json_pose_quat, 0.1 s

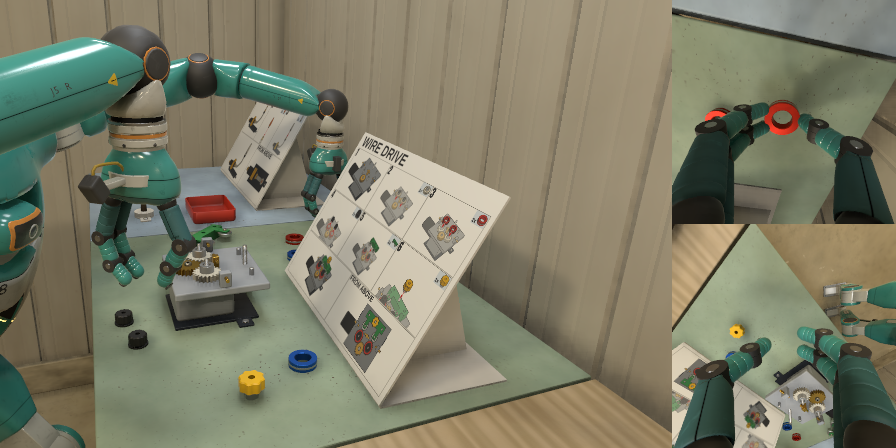R 462 -184 167, 0 -1 -100, -99 17 0, 28, tips 0 -23 146, 12 22 147, -12 22 147. L 589 450 51, -1 1 -100, 79 61 0, 30, tips 0 24 146, 12 -24 147, -12 -23 147. Base. Camera 740 -747 444, -10 94 -33, 99 12 4
{"right": {"position": [0.462, -0.184, 0.167], "rotation": [0.004, 0.644, -0.765, 0.002], "gripper": 0.028, "thumb": [0.000, -0.023, 0.146], "index": [0.012, 0.022, 0.147], "middle": [-0.012, 0.022, 0.147]}, "left": {"position": [0.589, 0.450, 0.051], "rotation": [0.005, -0.443, -0.896, -0.002], "gripper": 0.030, "thumb": [0.000, 0.024, 0.146], "index": [0.012, -0.024, 0.147], "middle": [-0.012, -0.023, 0.147]}, "base": [0.000, 0.000, 0.000]}

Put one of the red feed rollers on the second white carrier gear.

{"right": {"position": [0.463, -0.185, 0.167], "rotation": [0.005, 0.642, -0.767, 0.003], "gripper": 0.029, "thumb": [0.000, -0.024, 0.146], "index": [0.012, 0.023, 0.147], "middle": [-0.012, 0.023, 0.147]}, "left": {"position": [0.575, 0.399, 0.070], "rotation": [0.007, -0.443, -0.896, -0.003], "gripper": 0.016, "thumb": [0.000, 0.012, 0.142], "index": [0.012, -0.014, 0.145], "middle": [-0.012, -0.014, 0.144]}}
